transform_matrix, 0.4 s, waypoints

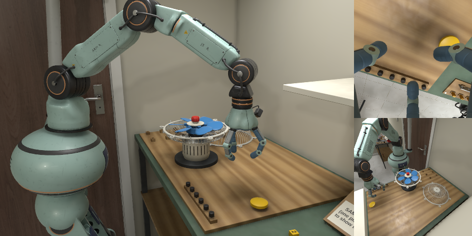R 461 -389 142, -1 1 -100, -12 -99 -1, 65, tips 0 -47 146, 32 19 139, -33 19 139. Base. Camera 18 -1115 494, 31 91 -27, 94 -33 -3
matrix: 0.993 -0.118 -0.008 0.461 -0.118 -0.993 0.014 -0.389 -0.009 -0.013 -1.000 0.142; gripper: 0.065; thumb: 0.000 -0.047 0.146; index: 0.032 0.019 0.139; middle: -0.033 0.019 0.139
base: 0.000 0.000 0.000

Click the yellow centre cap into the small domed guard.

matrix: 1.000 -0.008 -0.004 0.468 -0.008 -1.000 0.000 -0.468 -0.004 0.000 -1.000 0.070; gripper: 0.055; thumb: 0.000 -0.036 0.140; index: 0.028 0.017 0.137; middle: -0.029 0.017 0.137
